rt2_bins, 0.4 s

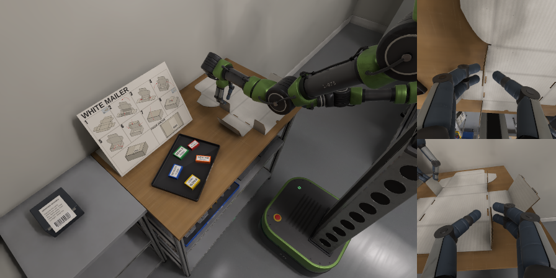R 416 -100 74, 93 0 -36, -1 -100 -1, 20, tips 0 -18 145, 12 19 146, -12 18 146. L 627 113 72, -12 1 -99, -2 -100 -1, 21, tips 0 19 145, 12 -19 146, -12 -19 146. Base. Camera 93 851 929, 40 -46 -79, -75 -66 1

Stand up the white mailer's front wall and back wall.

0 130 127 113 128 111 128 210 128 126 128 128 129 129 128 129 128 128 128 121 128 128 128 212 128 129 129 128 128 129 128 127 129 128 128 128
